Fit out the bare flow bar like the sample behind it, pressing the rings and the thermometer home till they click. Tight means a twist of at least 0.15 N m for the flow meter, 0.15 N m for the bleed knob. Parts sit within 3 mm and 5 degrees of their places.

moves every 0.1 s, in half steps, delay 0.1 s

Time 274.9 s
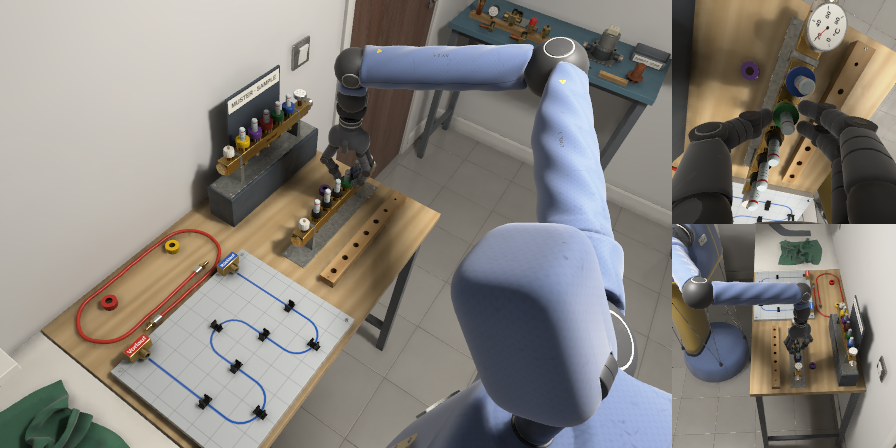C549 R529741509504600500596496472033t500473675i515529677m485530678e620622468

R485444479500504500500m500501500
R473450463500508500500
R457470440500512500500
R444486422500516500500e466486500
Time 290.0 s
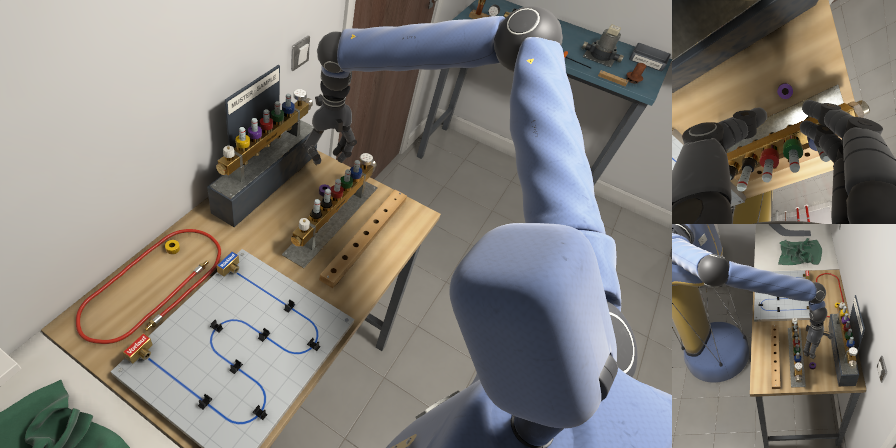C549 R515739525500600499588500547045t500466676i515533678m485534678e599611466

R502578499501494502500e510596525
R499564496e509584519
R498552494e502568513
R499540496e494550509
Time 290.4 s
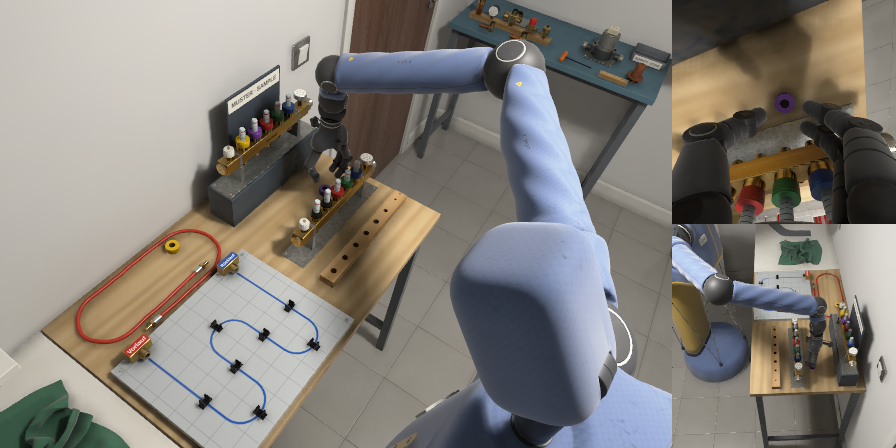C549 R515757526500600500583500556045t500466676i515533678m485534678e601629471

R499530496e496534505
R499516496
hold
hold
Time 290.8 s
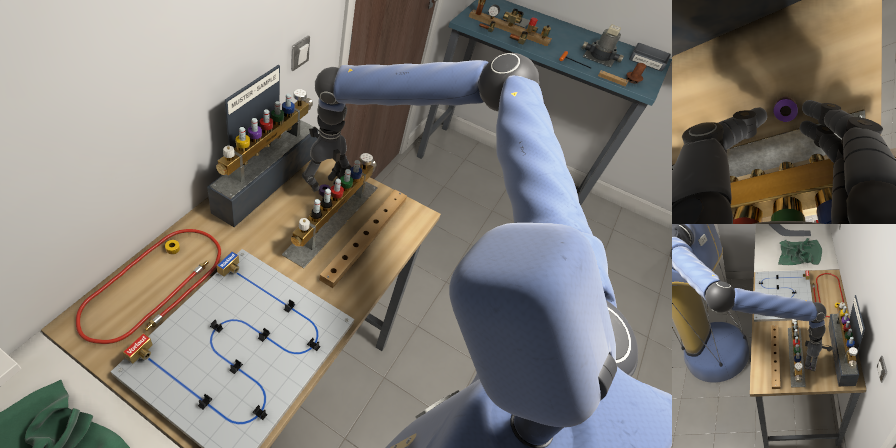C549 R515765526500600500583500555045t500466676i515533678m485534678e602636472

R500508497
R500520500
R500522500
R502516499
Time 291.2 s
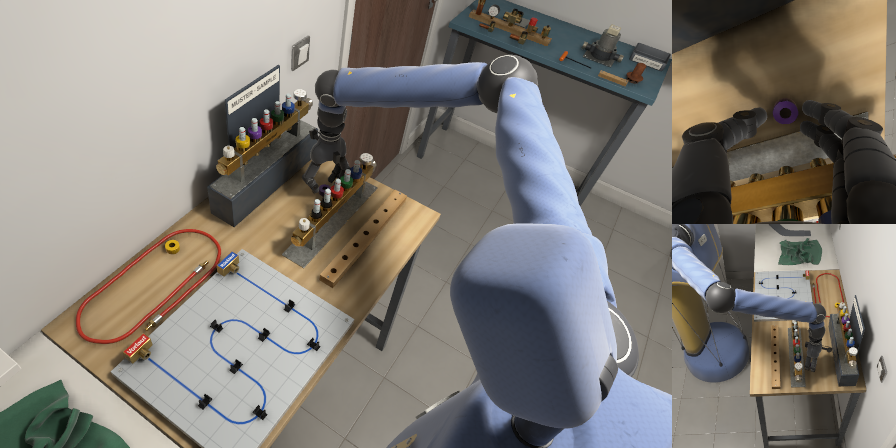C549 R516767526500600500583500555045t500466676i515533678m485534678e601637472

R500508497
hold
hold
hold
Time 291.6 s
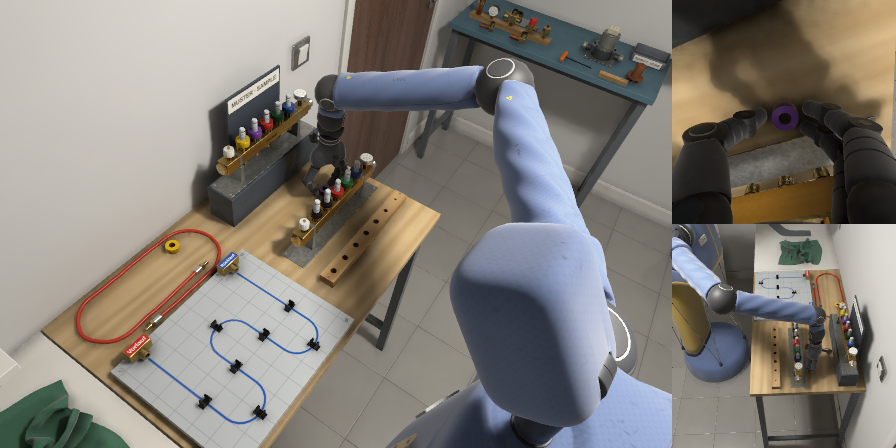C549 R515770526500600500583500555045t500466676i515533678m485534678e601639472

R500496497500502500500t500503500i500496500m500495499
R502498496t500504500
Ri500495500m500495500
R500496497502498499500t500504500i500496500m500496500
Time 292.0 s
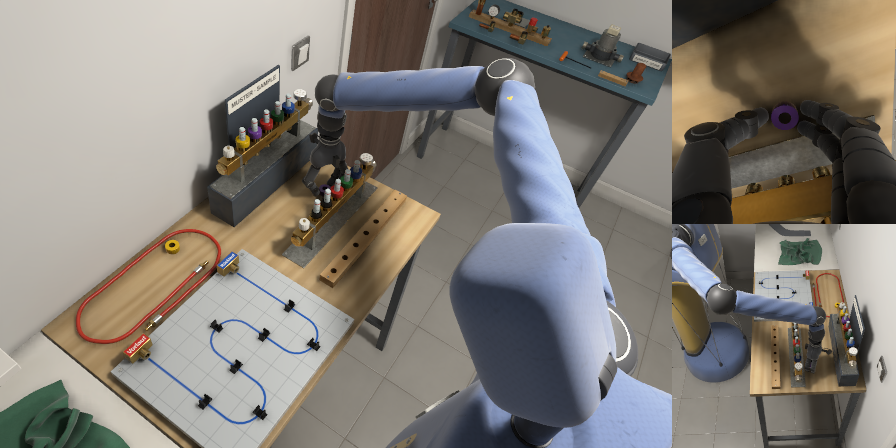C549 R516770526500600500584500555040t500468676i515531678m485530678e601639473

Rt500504500i500496500m500496500
R499496496500498500500i500496500m500495500
R499496496500498500500t500504500i500496500m500496500
R500496497500498500500t500499500i500496500m500501500
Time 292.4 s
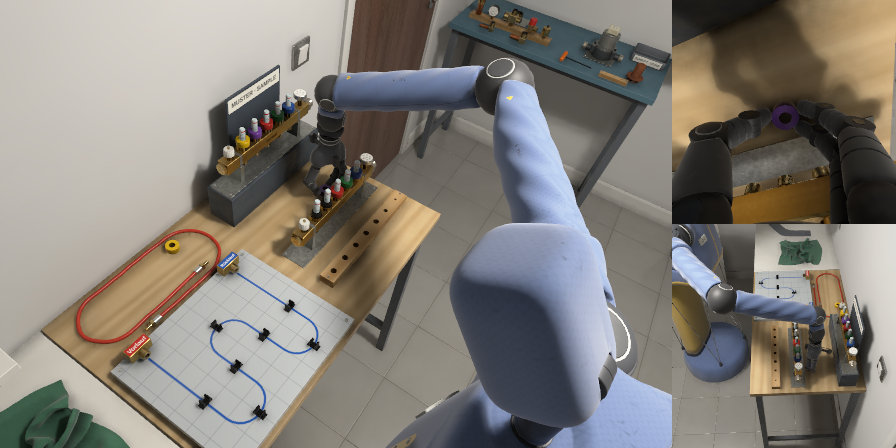C549 R516770526500600500583500556031t500472676i515526678m485526678e601639472

R500496497500498500500i500495500
Rt500507498i500495498m500494498
Rt500523492i500486495m500482495
Rt500527490i500484494m500480494
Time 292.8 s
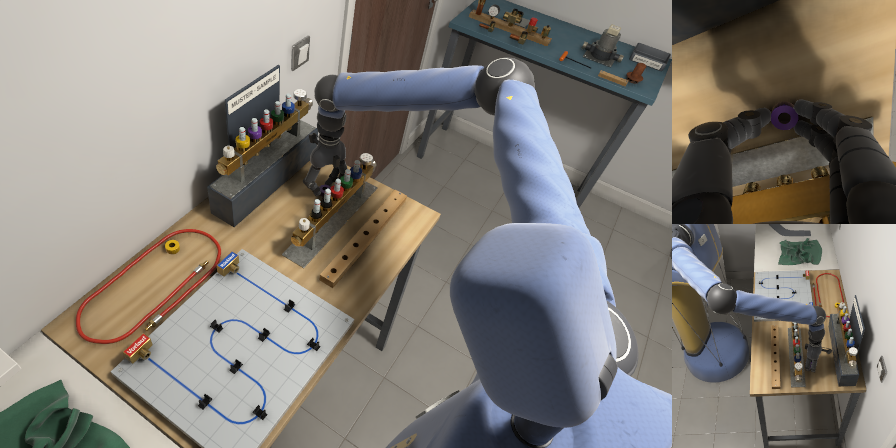C549 R516770526500600500582500557028t500473676i515523678m485524677e600639472

R499494498t500528488i500480492m500479492
R499482498m500479492
R499466496500502500500i500479492m500478492
R499448496500508500500t500527487i500478491m500477491
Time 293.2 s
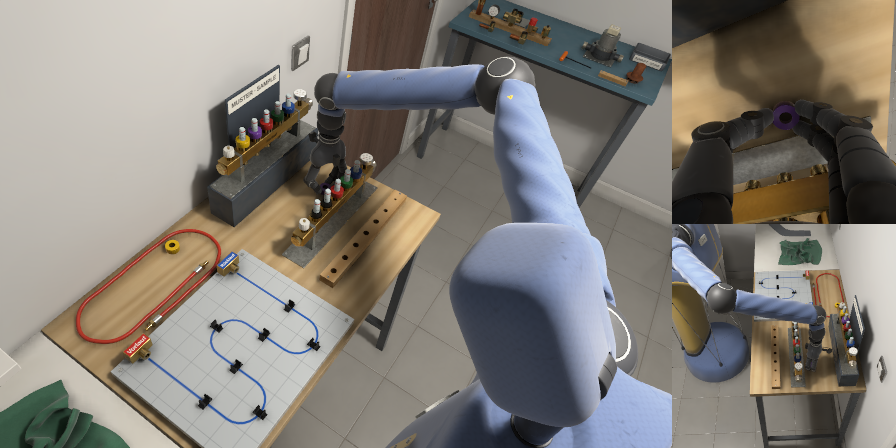C549 R516768526500600500583500556025t500476676i515523678m485523677e601638472

R499436496500516500500t500528487
R500422493500526500500t500529487i500477491m500476491
R501412492500534500500i500476490m500476490
R499402486500538500500t500531485i500474489m500474489e510464493
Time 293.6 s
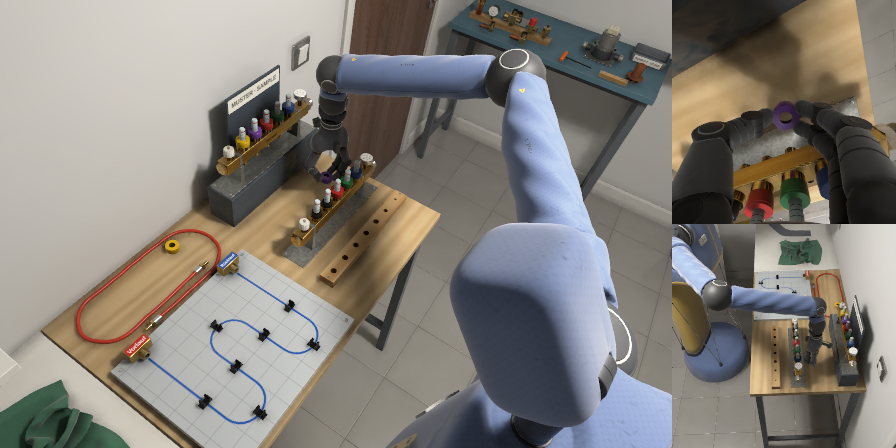C549 R515753525500600500590500543024t500476675i515523678m485523677e604633472

R501400474499542498500t500535482i500471487m500471487e509460491
R497404455499542498500m500470487
R497418438500542500500e517462490
R497442421500540500500e521458488
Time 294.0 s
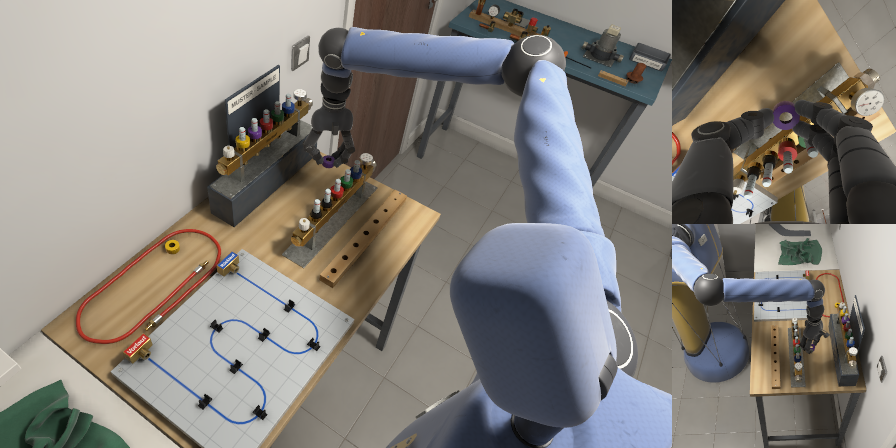C549 R515733518499600501599501514024t500476675i515523677m485523677e609624469

R499462410499540498500e519474491
R498480412499536498500e515484494
R497490421499532498500e510480493
R498496430497526500500e505482494
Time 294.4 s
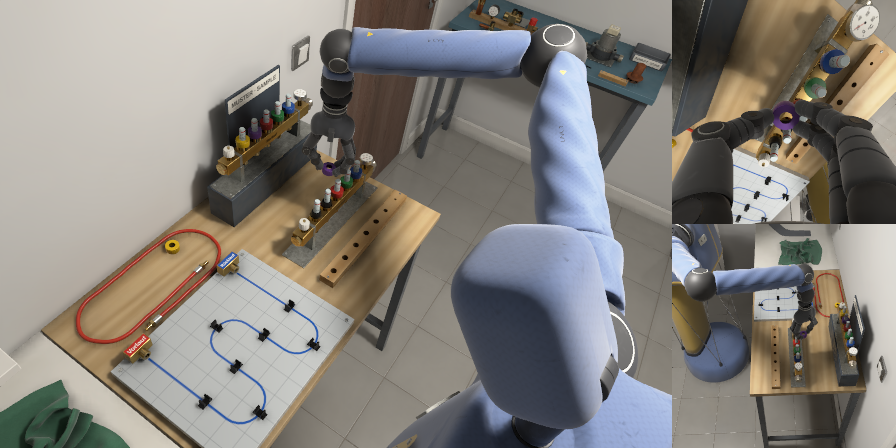C549 R515726501500600501599501485024t500476675i515523677m485523677e615616467

R498496440497520500500e506496498
R499498454497514500500
R498498467
R499498478
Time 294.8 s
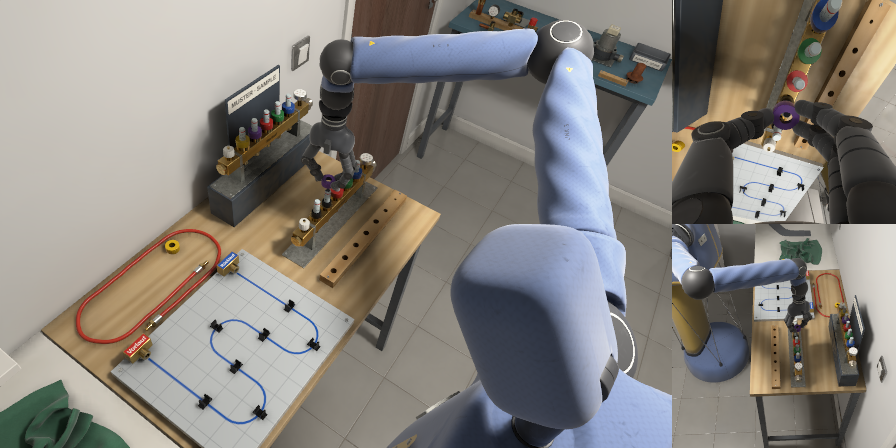C549 R515726490500600501596500472024t500476675i515523677m485523677e617614466

R499496491500500500500
hold
R500498497
hold
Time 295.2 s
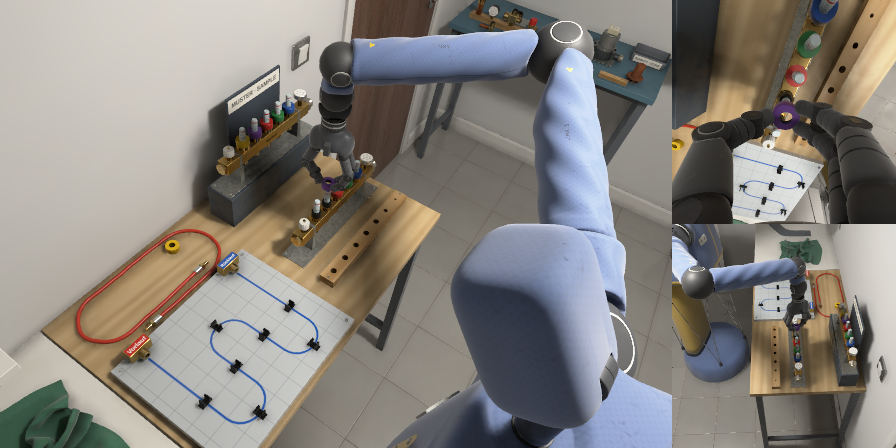C549 R515726488500600500596500471024t500476675i515523677m485523677e617614466

hold
R500508497498500497500
R502520496495500496500
R500526497
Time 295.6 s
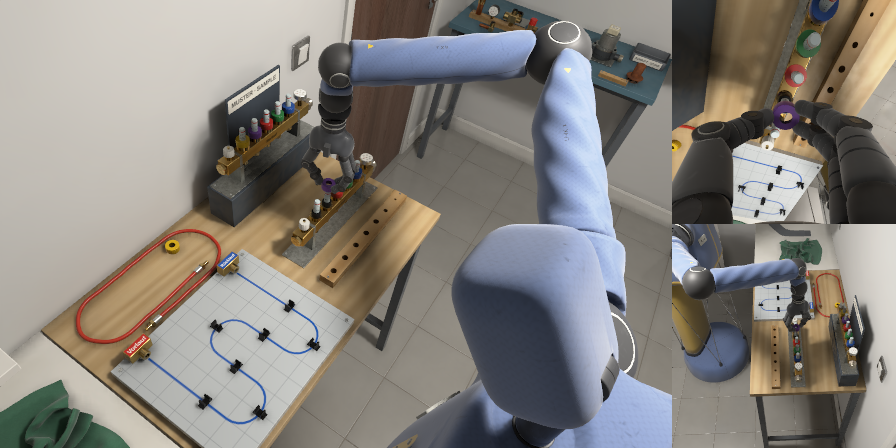C549 R515728488501600499596498472024t500476675i515523677m485523677e616614466

R500524497
R499522496
R499520496
R499522496
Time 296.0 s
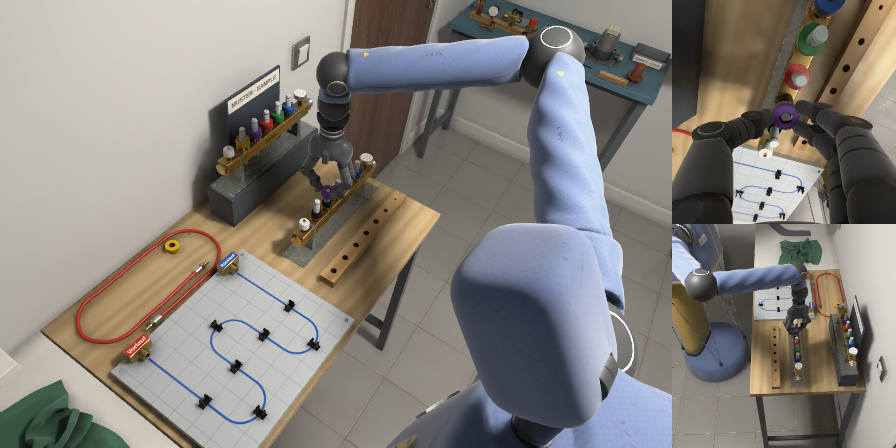C549 R515734488502600498596498472024t500476675i515523677m485523677e615617467

R500526497
R500528497e491512504
R500528497
R499528496
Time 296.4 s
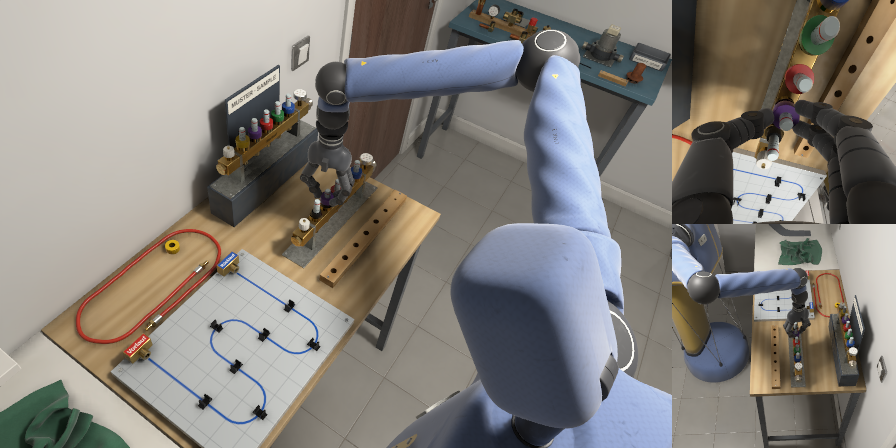C549 R515741488502600498596498472024t500476675i515523677m485523677e614620468

R500530497
R500524497
R500530497
R500530497
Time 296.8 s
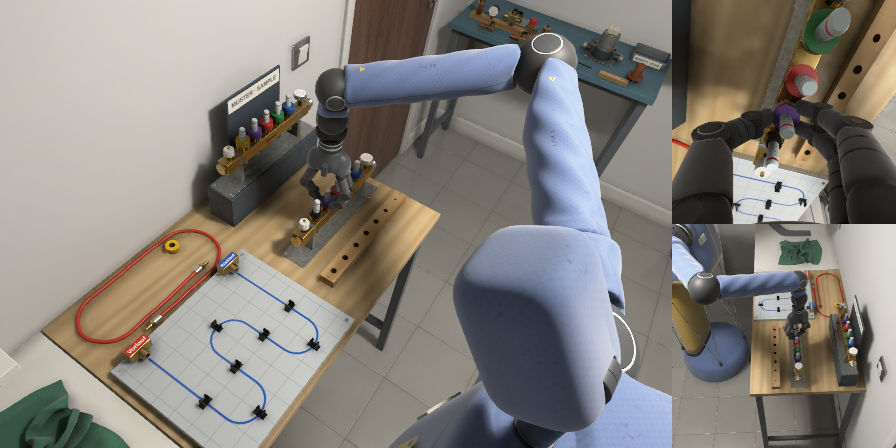C549 R515744488502600498596498472024t500476675i515523677m485523677e613622469

hold
R502528496
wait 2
R502520496
R502512496
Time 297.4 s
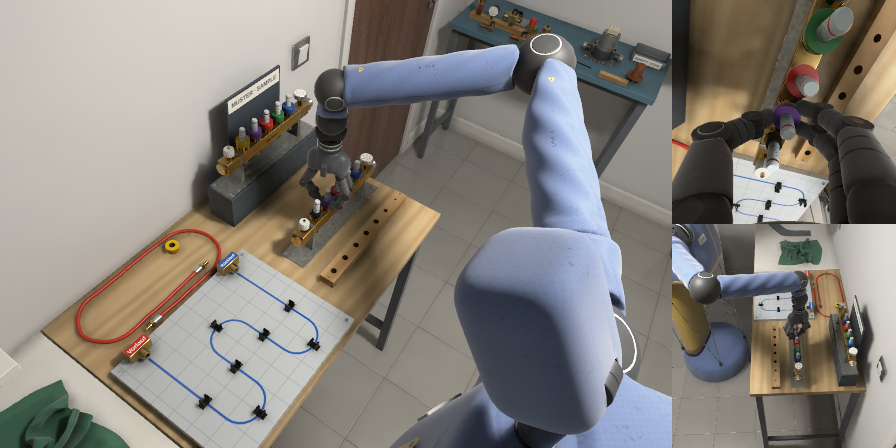C549 R515744488502600498596498472023t500477674i515523676m485523676e613622469

R502502496
R502492496
R502492496
hold
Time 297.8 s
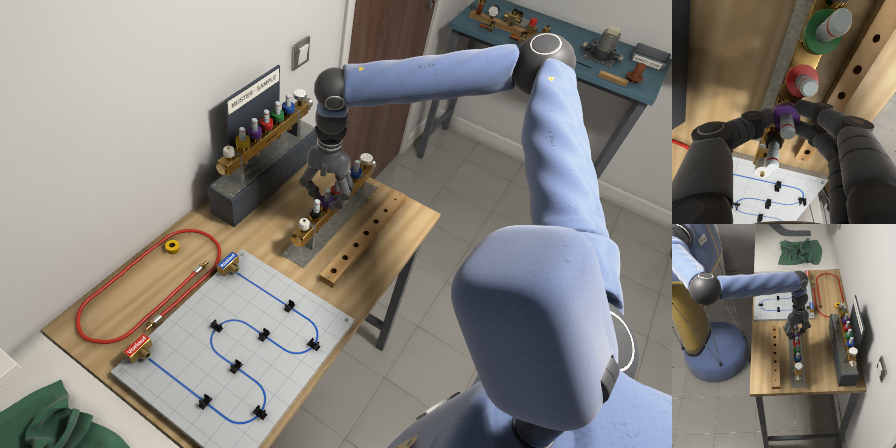C549 R515744488502600498596497472024t500477675i515523677m485523677e613622469

hold
Rt500519493i500485495m500484495
Rt500501500i500499500m500500501
Rt500499500i500501500m500501500
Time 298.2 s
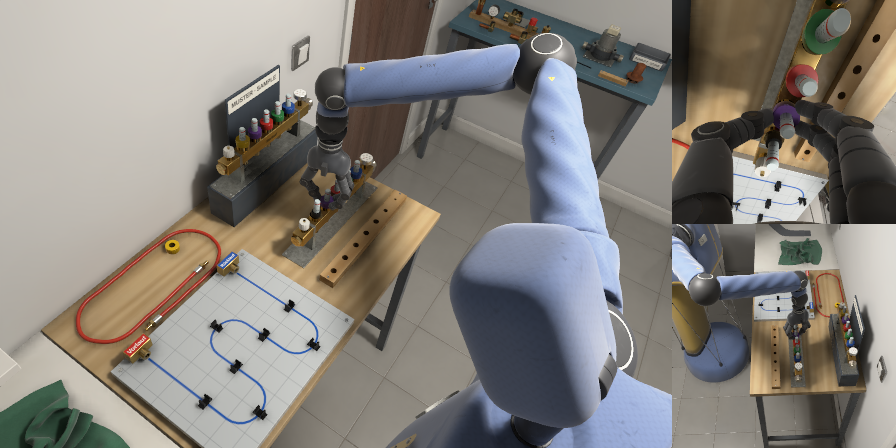C549 R515743488502600498596498472024t500476675i515523677m485523677e614622469

R499492496t500498500i500503500m500502500
R499484496t500498499i500504499m500503499
R499472496t500495500i500507500m500507500
R500458497t500493500i500507500m500507500
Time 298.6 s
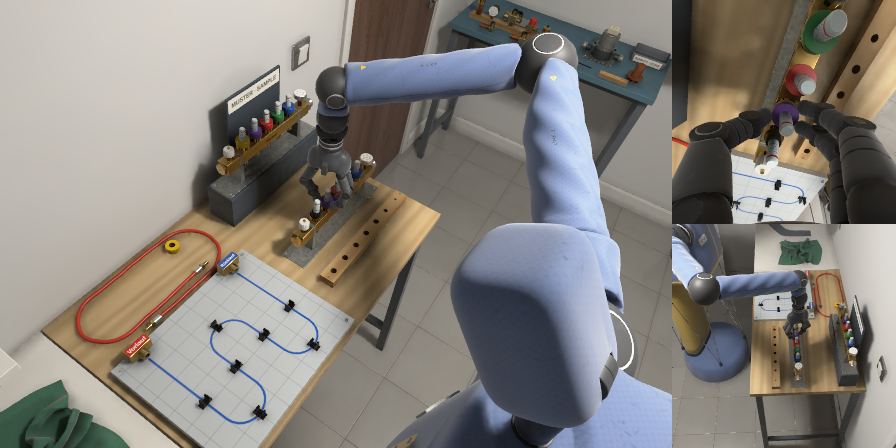C549 R515742488502600498596498472031t500473676i515526677m485526677e614621468

R496448495t500494501i500505501m500505501e495476494
R480446490502506499500m500503501
R461450484502514499500
R437468474502528499500
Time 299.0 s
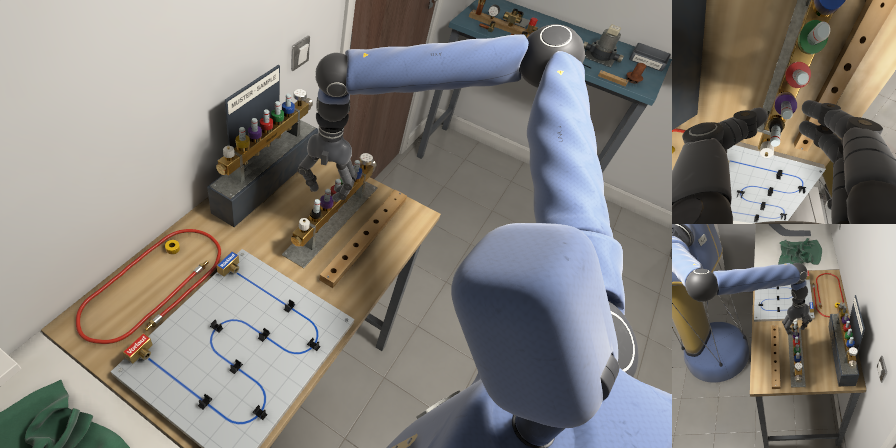C549 R514732487502600498595498470044t500466676i515533678m485533678e614616467

R417486467501540502500
R402498460501548502500e414506503
R392500457503554500500e400480491
R390504454504556502500e396484489
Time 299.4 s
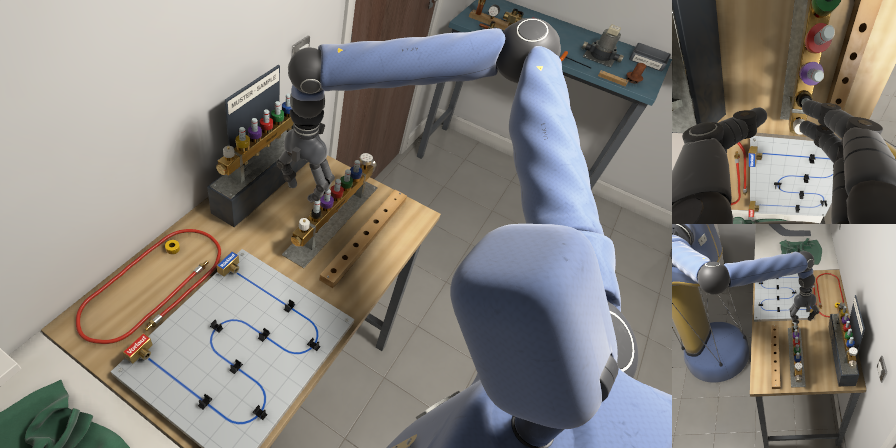C549 R497728481501600499583498445045t500466676i515533678m485533678e599615467

R390506454502558503500e403506492
R393516454502558503500
R392522457502556503500
R393528459502556503500
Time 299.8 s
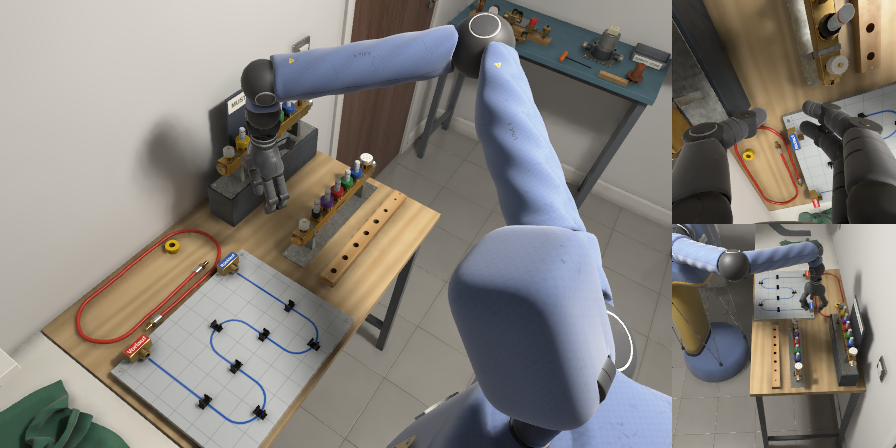C549 R472731472500600500552500415045t500466676i515533678m485533678e576614465

R393532459502558506500e405544488
R393536462502558506500e403542482
R394536466502556506500
R392538477501556504500
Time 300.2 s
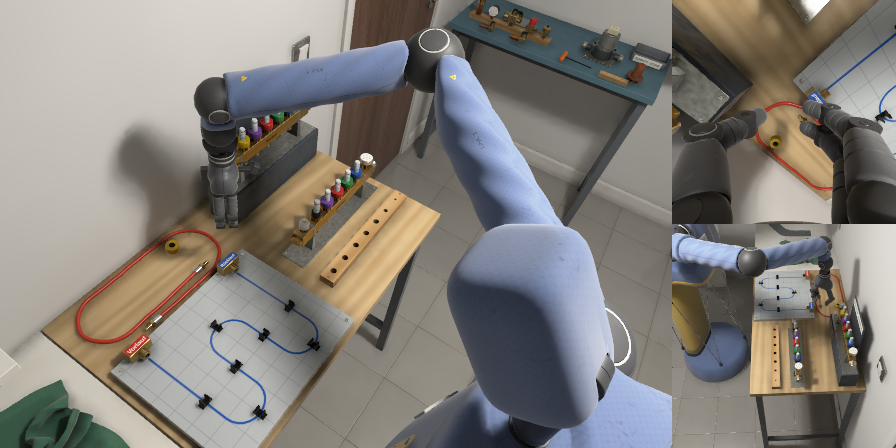C549 R449738464498600501511501401045t500466676i515533678m485533678e554622461

R393536489501554504500
R401536500502552506500
R414536508502546506500
R435542510501540504500
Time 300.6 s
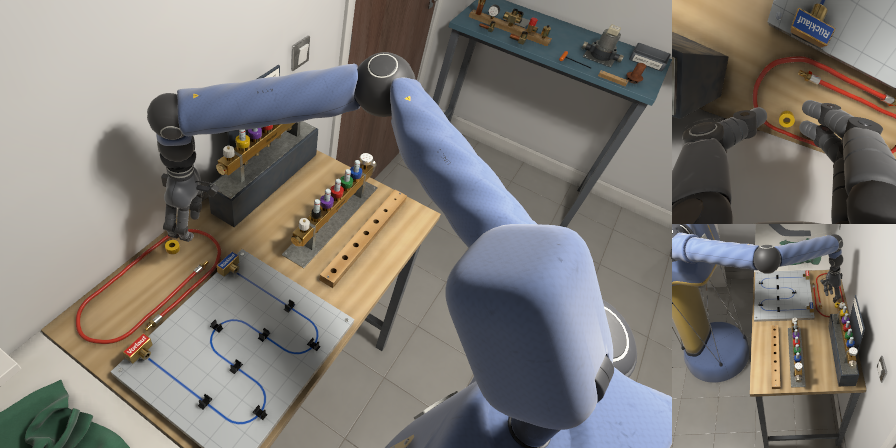C549 R428746461497600502475501403045t500466676i515533678m485533678e533633454

R453550507502536503500
R474552504502524503500
R486546501502510503500
R497536502e489528495
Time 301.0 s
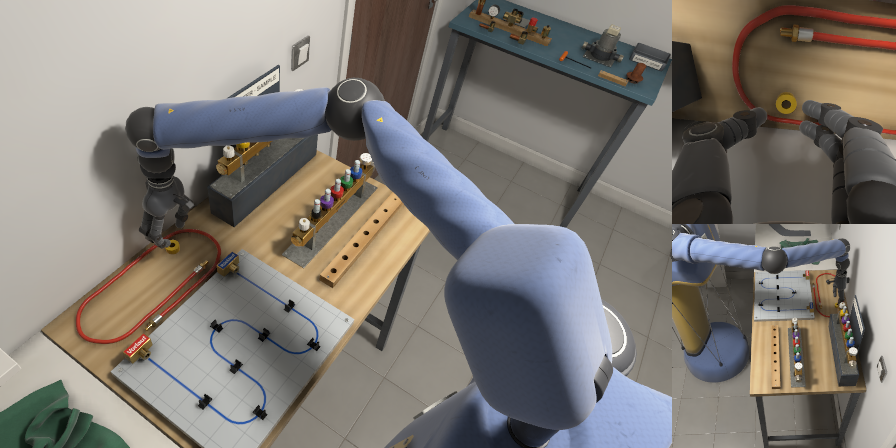C549 R414756463496600503448500415045t500466676i515533678m485533678e522644449

R502528499e492516496
R500514497e492516496
Re496510498
hold
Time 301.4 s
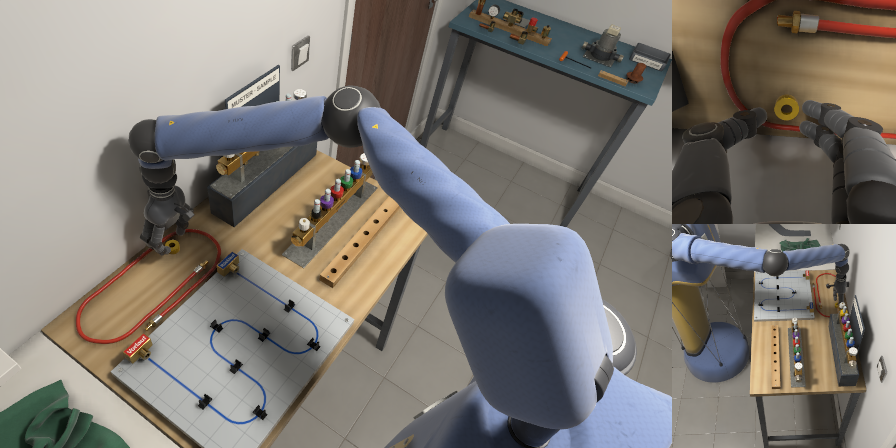C549 R413765463495600503446500416045t500466676i515533678m485533678e521647449

hold
R502510496
R501522494
R501524494
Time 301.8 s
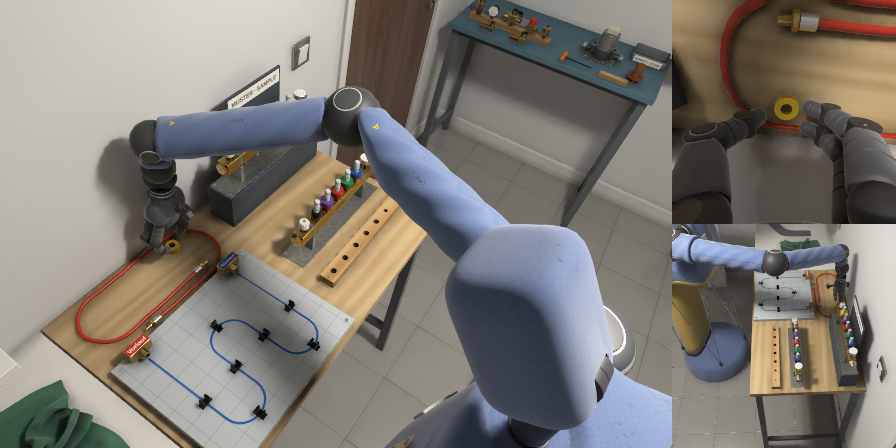C549 R413765463495600504446500416045t500466676i515533678m485533678e521648449

R499516496
R500508497
hold
hold
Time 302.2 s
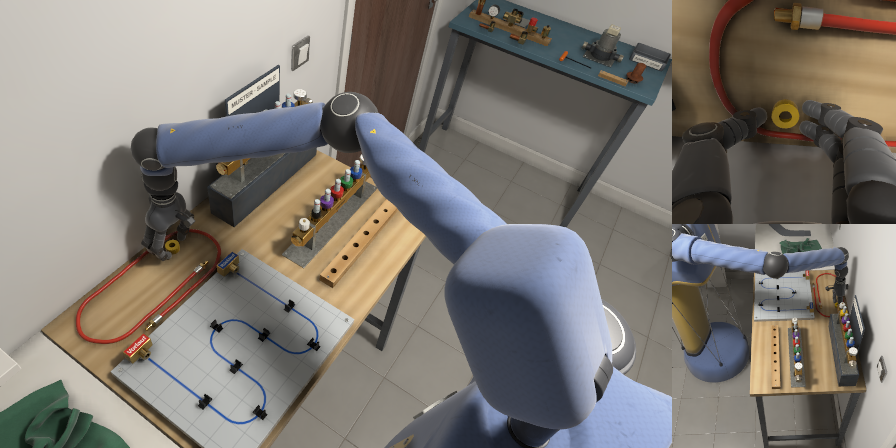C549 R413770463495600503446500416045t500466676i515533678m485533678e521651449

hold
R500496497500502500500t500504500i500495500m500495500
hold
Rt500504500i500495500m500495500
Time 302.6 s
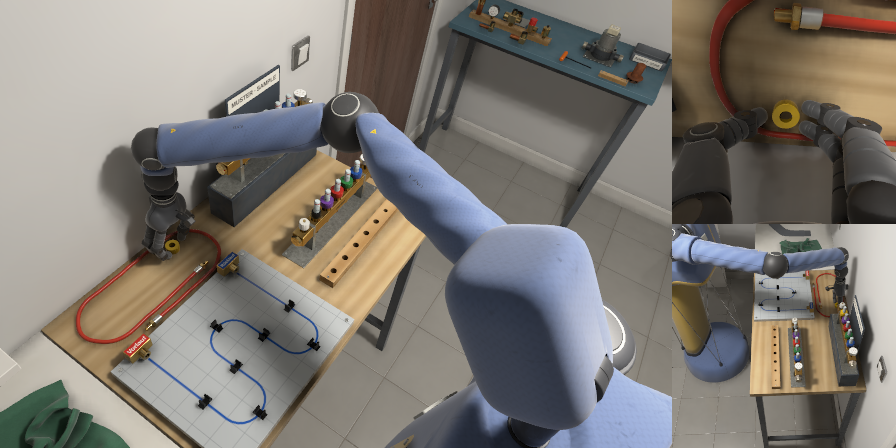C549 R414770463495600503445500416041t500468676i515531678m485531678e521651449

Rt500504500i500495500m500495500
R500496497500498500500t500504500i500495500m500495500
R500496497500496500500t500504500i500495500m500495500
Rt500504500i500495500m500495500
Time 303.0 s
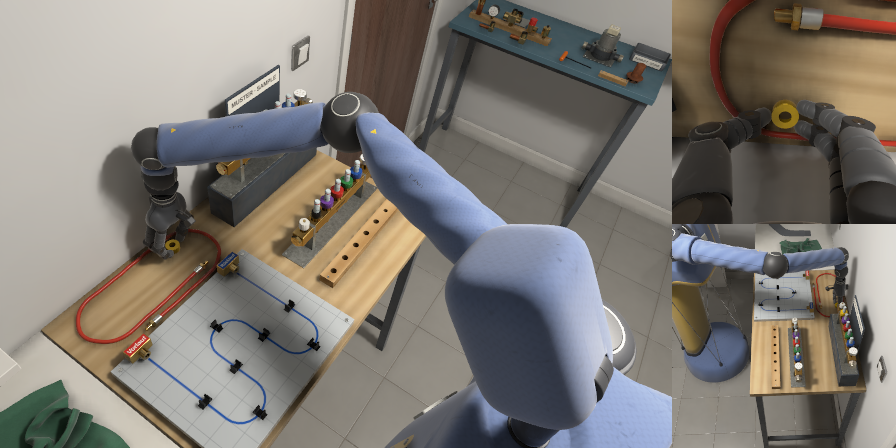C549 R414770463495600503446500416030t500472676i515525678m485525678e521651449

R500498497500498500500t500499500i500501500m500494500
Rt500507498i500494498m500494498
Rt500523491i500483494m500484494
Rt500535483i500474489m500475488
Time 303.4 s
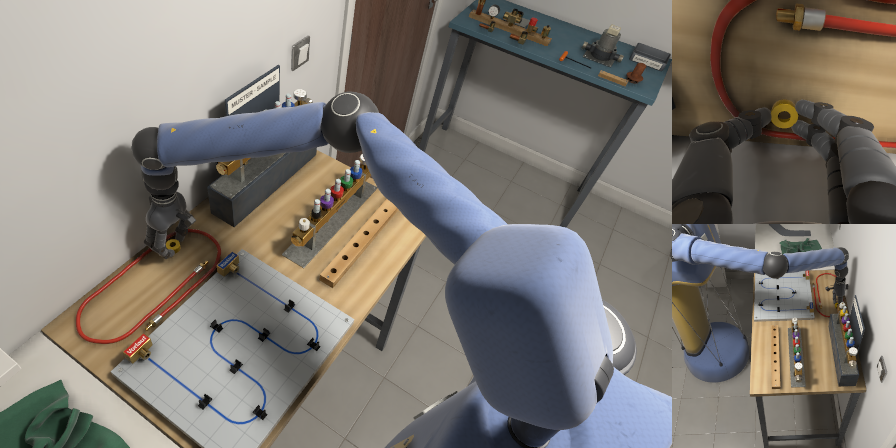C549 R414770463495600503447500415027t500473676i515523678m485522678e521651449

Rt500529487i500478492m500479491
R499494496i500477492m500478491
R499482496t500528488i500476491m500477491
R500466497t500529487i500475490m500476490
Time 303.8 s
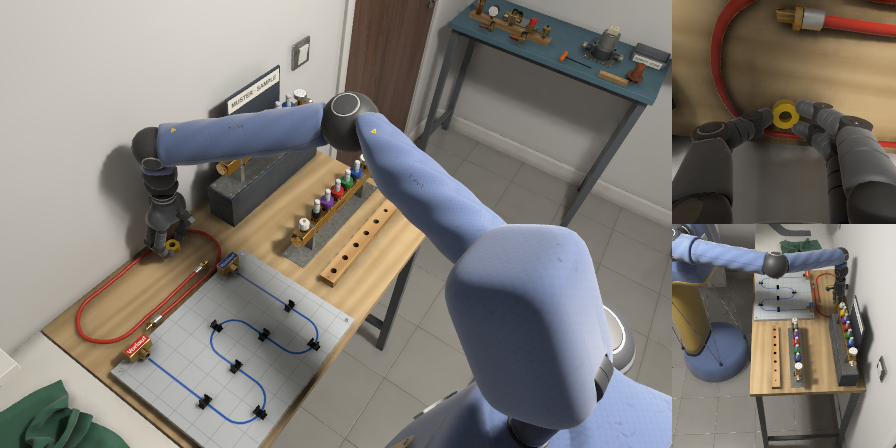C549 R413770463495600503447500415024t500476675i515523678m485522678e521651449

R506452498t500530487
R512442499t500531486i500474490m500475490
R532438504i500474489m500475489
R556440506t500532485i500473489m500474489e549448524
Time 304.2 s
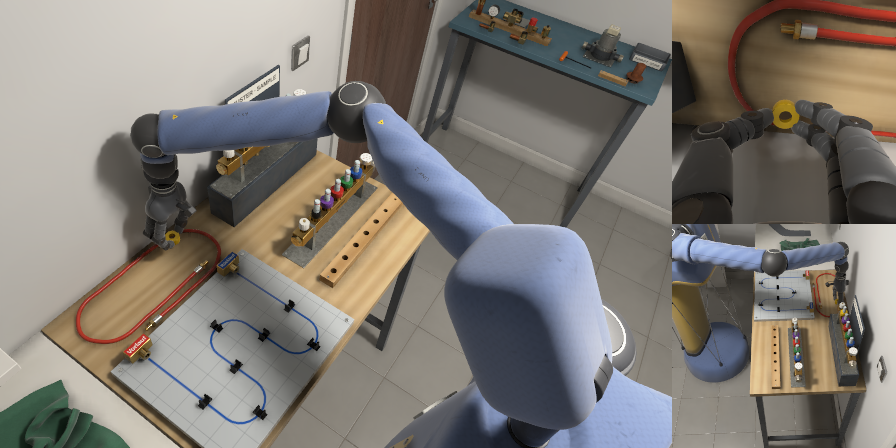C549 R416759463495600503447500415024t500476675i515523678m485522678e524645450

R581448510500492500500t500534484i500471488m500472488e568432529
R598454513500482497500t500537481i500469486m500470486e581442533
R608458516499466496500e589456534
R611460516499454496500e595460532
